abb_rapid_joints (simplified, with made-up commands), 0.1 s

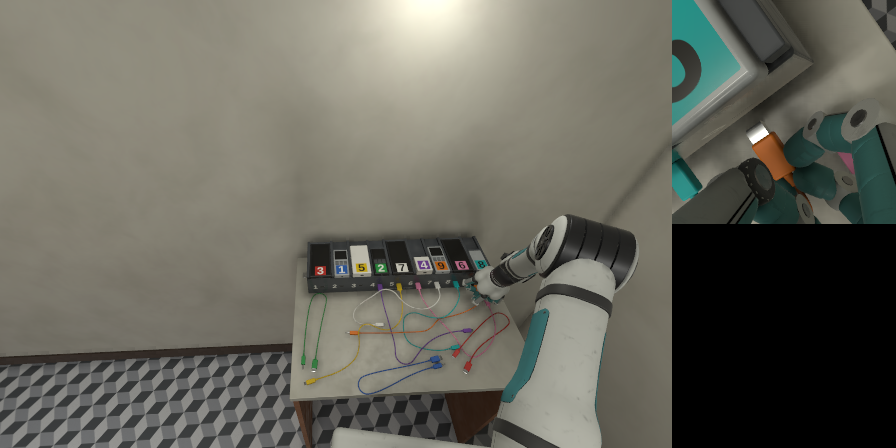R joints 23 60 86 -148 -21 -59, 683 -216 33, 33 6 -94, -94 -12 -33, 21, tips 0 28 100, 14 -5 133, 9 10 131, -9 10 131, -15 -4 133. Torso joints 790. Base. Camera 26 195 922, 72 8 -69, 11 -99 0
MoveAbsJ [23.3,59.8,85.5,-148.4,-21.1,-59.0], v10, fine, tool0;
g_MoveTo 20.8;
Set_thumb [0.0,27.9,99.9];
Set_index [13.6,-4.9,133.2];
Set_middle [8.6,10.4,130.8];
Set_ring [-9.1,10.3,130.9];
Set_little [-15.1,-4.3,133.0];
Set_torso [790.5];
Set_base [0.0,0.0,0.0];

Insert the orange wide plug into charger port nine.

MoveAbsJ [23.2,59.8,85.6,-148.2,-21.0,-59.1], v10, fine, tool0;
g_MoveTo 6.0;
Set_thumb [0.0,27.7,99.4];
Set_index [6.8,-2.9,128.4];
Set_middle [6.3,8.8,129.0];
Set_ring [-5.9,7.6,128.4];
Set_little [-9.7,-3.4,129.2];
